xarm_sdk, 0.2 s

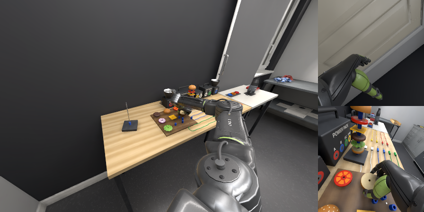R 378 -732 34, 29 -23 -93, -59 -81 1, 33, tips 15 12 124, 15 78 125, 6 43 68, -10 40 60, -21 40 55. L 454 288 475, 96 -25 12, -23 -96 -16, 96, tips 15 12 123, 21 -106 124, 4 -106 125, -13 -107 122, -28 -104 102. Base. Head -50 31. Camera 79 -71 520, 55 -66 -52, -77 -64 0
right.set_servo_cartesian([378.4, -732.1, 33.8, 179.1, -21.6, -35.6])
right.set_gripper_position(295)
right.move_thumb(15.4, 12.4, 124.4)
right.move_index(15.5, 78.1, 125.4)
right.move_middle(6.1, 43.3, 68.2)
right.move_ring(-9.6, 40.0, 60.5)
right.move_little(-20.8, 39.8, 55.2)
left.set_servo_cartesian([453.7, 288.1, 474.7, -52.2, -78.7, -142.0])
left.set_gripper_position(850)
left.move_thumb(15.0, 12.0, 123.1)
left.move_index(21.1, -105.7, 124.2)
left.move_middle(4.0, -106.2, 125.3)
left.move_ring(-12.6, -106.9, 121.5)
left.move_little(-28.2, -104.4, 102.2)
base.move(0.0, 0.0, 0.0)
head.move(-50.3, 31.1)

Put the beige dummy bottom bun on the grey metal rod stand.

right.set_servo_cartesian([378.1, -731.6, 42.0, 179.1, -21.7, -35.6])
right.set_gripper_position(162)
right.move_thumb(16.2, 27.6, 123.3)
right.move_index(16.8, 63.0, 123.3)
right.move_middle(6.9, 43.3, 66.0)
right.move_ring(-9.6, 40.0, 59.1)
right.move_little(-20.8, 39.2, 54.4)
left.set_servo_cartesian([453.8, 287.9, 474.7, -51.8, -78.6, -142.4])
base.move(-0.1, -0.1, 0.0)
head.move(-50.1, 31.2)
